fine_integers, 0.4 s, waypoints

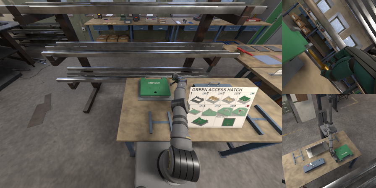R 782 -171 51, 50 -5 -86, 86 6 50, 4, tips 13 29 104, 14 52 105, 6 38 53. Base. Head 0 49. Camera 19 158 678, 66 0 -75, 0 -100 0
78172,-17128,5143,18529,19448,4423,364,1344,2873,10435,1363,5205,10499,563,3789,5299,0,0,0,2,8515

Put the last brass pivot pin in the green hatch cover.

78216,-16599,5145,18549,19430,4424,0,1520,3969,10109,1481,4142,10158,560,3739,5364,2,17,-1,-23,8503
